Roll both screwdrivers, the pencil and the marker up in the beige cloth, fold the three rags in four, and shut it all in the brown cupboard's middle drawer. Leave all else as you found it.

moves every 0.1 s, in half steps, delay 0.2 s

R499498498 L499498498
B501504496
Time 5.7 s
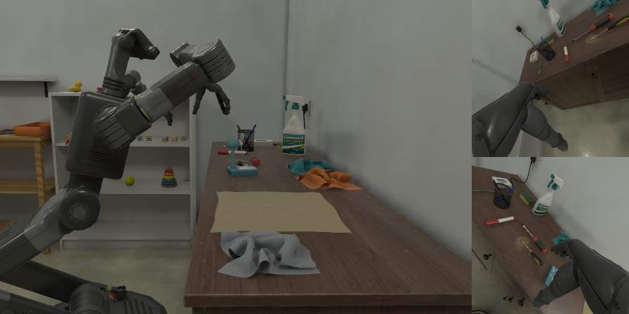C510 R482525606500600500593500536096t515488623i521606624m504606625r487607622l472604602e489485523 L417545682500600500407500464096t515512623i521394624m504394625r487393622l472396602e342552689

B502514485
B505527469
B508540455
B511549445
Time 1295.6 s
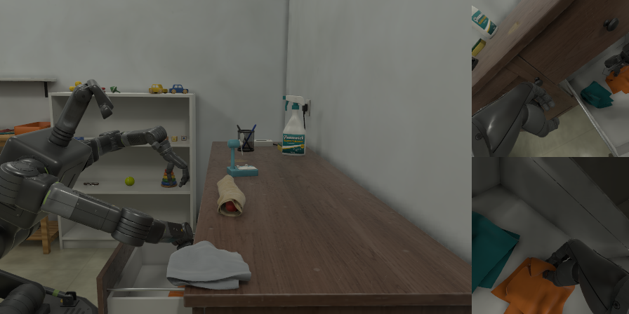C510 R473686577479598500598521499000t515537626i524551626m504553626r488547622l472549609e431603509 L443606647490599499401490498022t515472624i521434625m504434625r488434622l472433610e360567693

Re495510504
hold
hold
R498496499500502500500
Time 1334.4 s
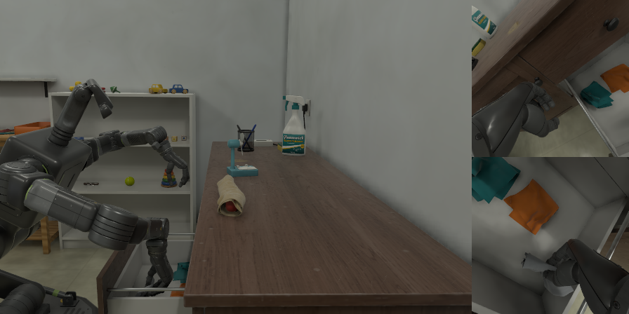C510 R436670543441581499581559502000t515538625i522552626m504553626r487547622l472549609e431587470 L443606647490599499401490498022t515472624i521434625m504434625r488434622l472433610e360567693

R510504499
R510502499
R510502499
R510504499
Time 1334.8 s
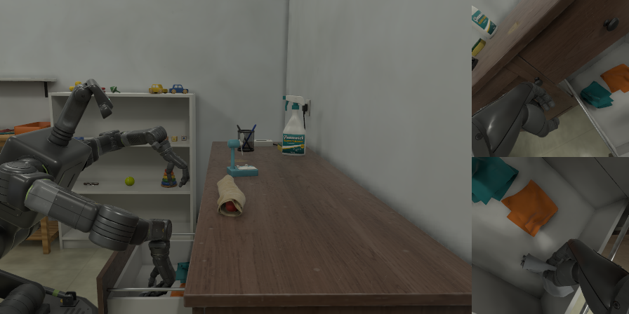C510 R438671543441581499581559502000t515538625i522552626m504553626r487547622l472549609e431587471 L443606647490599499401490498022t515472624i521434625m504434625r488434622l472433610e360567693

R510504499
R510504499
R510502499
R510502499
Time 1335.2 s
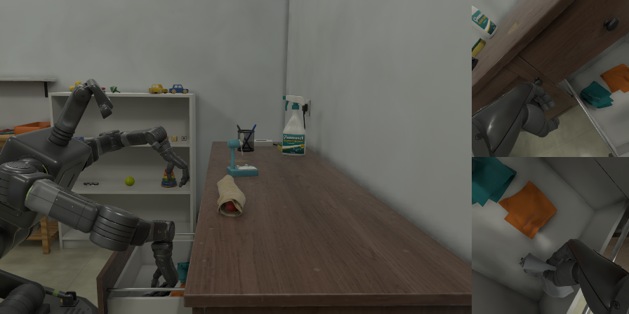C510 R440672543441581499581559502000t515538625i522552626m504553626r487547622l472549609e431588471 L443606647490599499401490498022t515472624i521434625m504434625r488434622l472433610e360567693

R510502499
R510504499
R510504499
R510504499
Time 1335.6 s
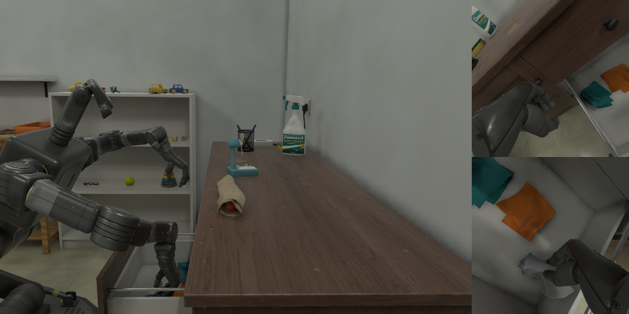C510 R443673543441581499581559502000t515538625i522552626m504553626r487547622l472549609e431589472 L443606647490599499401490498022t515472624i521434625m504434625r488434622l472433610e360567693

R512504499
R510502499
R510502499499500498500
R510502499499500496500e505496509
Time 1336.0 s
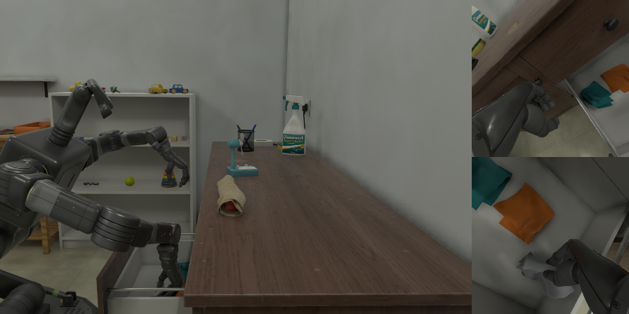C510 R445674543441581499581559502000t515538625i522552626m504553626r487547622l472549609e432589473 L443606647490599499401490498022t515472624i521434625m504434625r488434622l472433610e360567693

R510502499
R510502499501500496500
R510504499
R510504499501500496500
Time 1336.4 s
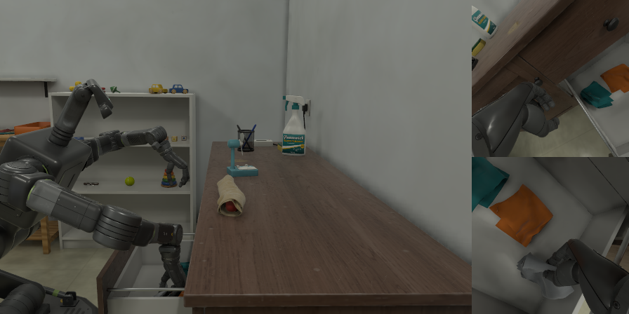C510 R447675543443582498582557502000t515538625i522552626m504553626r487547622l472549609e432589474 L443606647490599499401490498022t515472624i521434625m504434625r488434622l472433610e360567693

R510502499501500496500
R510502499501500496500
R510502499501500496500
R510502499501500496500
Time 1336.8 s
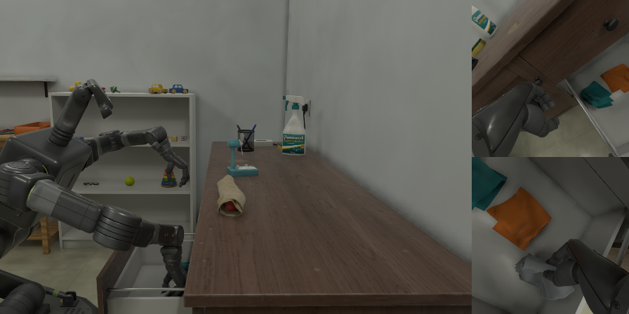C510 R449676543445583499583555502000t515538625i522552626m504553626r487547622l472549609e432589474 L443606647490599499401490498022t515472624i521434625m504434625r488434622l472433610e360567693

R510502499501500496500
R510502499499500496500
R510502499499500496500
R510502499500500494500
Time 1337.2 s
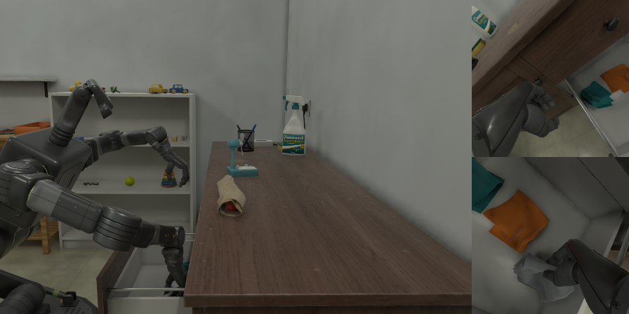C510 R452677544447585499585553502000t515538625i522552626m504553626r487547622l472549609e432590475 L443606647490599499401490498022t515472624i521434625m504434625r488434622l472433610e360567693

R510502499
R510502499501500496500
R510502499501500496500
R510502499501500496500
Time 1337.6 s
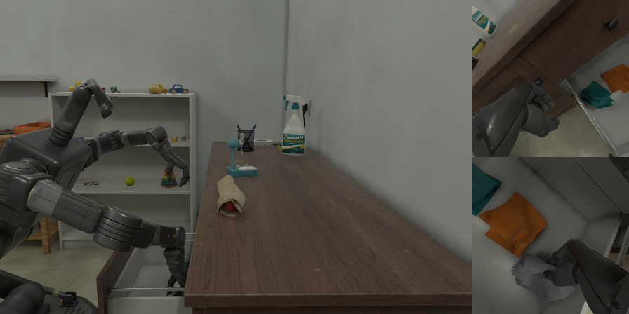C510 R454678544450586499586550502000t515538625i522552626m504553626r487547622l472549609e432590475 L443606647490599499401490498022t515472624i521434625m504434625r488434622l472433610e360567693

R510504499499500496500
R510504499499500496500
R510502499501500496500
R510502499501500496500
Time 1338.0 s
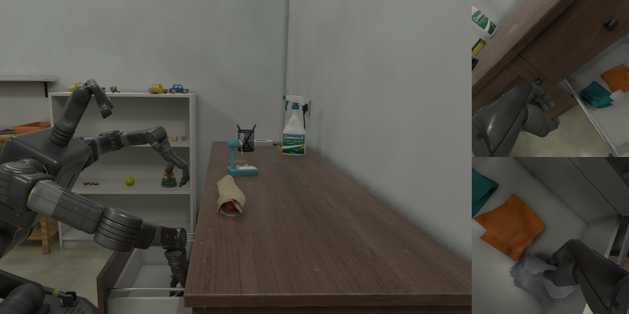C510 R456679544452588498588548502000t515538625i522552626m504553626r487547622l472549609e432591476 L443606647490599499401490498022t515472624i521434625m504434625r488434622l472433610e360567693

R510502499501500496500
hold
R502500499
R500498500499500498500
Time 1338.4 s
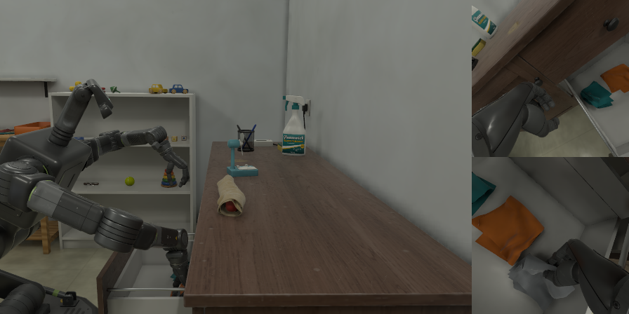C510 R458680544454589499589546502000t515538625i522552626m504553626r487547622l472549609e432591476 L443606647490599499401490498022t515472624i521434625m504434625r488434622l472433610e360567693

hold
hold
hold
R499498498
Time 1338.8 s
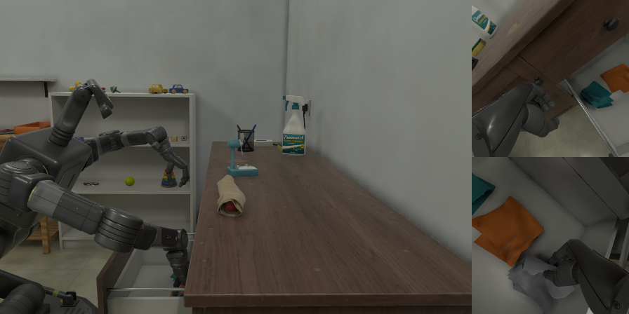C510 R458680544455589498589545502000t515538625i522552626m504553626r487547622l472549609e432591476 L443606647490599499401490498022t515472624i521434625m504434625r488434622l472433610e360567693

hold
R501498498501500498500
R506500498
R508502498501500496500
R510502499500500494500
R508502500500500492500
R508502500500500494500e504498505
